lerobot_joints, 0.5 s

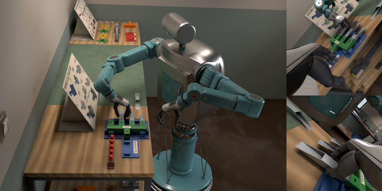R joints 91 6 -79 58 113 -96 -93, 493 2 41, -1 0 -100, -84 55 0, 20, tips 15 28 124, 24 62 126, 7 63 125. L joints 126 90 -101 130 102 -64 -4, 408 300 143, -1 0 -100, -71 70 0, 47, tips 15 -15 124, 24 -78 125, 7 -78 125. Torso joints 219. Base. Camera 1357 1408 1137, -50 -70 -50, -83 56 5
{"right_j1.pos": 91.4, "right_j2.pos": 5.6, "right_j3.pos": -78.6, "right_j4.pos": 58.0, "right_j5.pos": 113.0, "right_j6.pos": -96.0, "right_j7.pos": -92.6, "right_grip.pos": 21, "right_thumb_x.pos": 15.4, "right_thumb_y.pos": 27.9, "right_thumb_z.pos": 124.5, "right_index_x.pos": 24.3, "right_index_y.pos": 62.3, "right_index_z.pos": 126.0, "right_middle_x.pos": 6.7, "right_middle_y.pos": 63.1, "right_middle_z.pos": 125.4, "left_j1.pos": 126.5, "left_j2.pos": 90.3, "left_j3.pos": -100.9, "left_j4.pos": 130.5, "left_j5.pos": 101.6, "left_j6.pos": -63.8, "left_j7.pos": -4.0, "left_grip.pos": 49, "left_thumb_x.pos": 15.2, "left_thumb_y.pos": -15.4, "left_thumb_z.pos": 124.3, "left_index_x.pos": 24.0, "left_index_y.pos": -77.7, "left_index_z.pos": 125.3, "left_middle_x.pos": 6.8, "left_middle_y.pos": -78.1, "left_middle_z.pos": 124.9, "t1.pos": 219.4, "forward.pos": 0.0, "left.pos": 0.0, "turn_left.pos": 0.0}

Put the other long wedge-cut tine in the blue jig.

{"right_j1.pos": 91.8, "right_j2.pos": 2.4, "right_j3.pos": -78.4, "right_j4.pos": 52.7, "right_j5.pos": 112.5, "right_j6.pos": -96.5, "right_j7.pos": -94.6, "right_grip.pos": 6, "right_thumb_x.pos": 17.6, "right_thumb_y.pos": 45.5, "right_thumb_z.pos": 119.3, "right_index_x.pos": 22.9, "right_index_y.pos": 52.9, "right_index_z.pos": 122.5, "right_middle_x.pos": 6.2, "right_middle_y.pos": 54.3, "right_middle_z.pos": 121.8, "left_j1.pos": 126.5, "left_j2.pos": 90.3, "left_j3.pos": -100.9, "left_j4.pos": 130.5, "left_j5.pos": 101.5, "left_j6.pos": -63.8, "left_j7.pos": -3.9, "left_grip.pos": 50, "left_thumb_x.pos": 15.0, "left_thumb_y.pos": -15.1, "left_thumb_z.pos": 123.9, "left_index_x.pos": 24.0, "left_index_y.pos": -77.7, "left_index_z.pos": 125.3, "left_middle_x.pos": 6.7, "left_middle_y.pos": -78.2, "left_middle_z.pos": 124.9, "t1.pos": 219.5, "forward.pos": 0.0, "left.pos": 0.2, "turn_left.pos": 0.0}
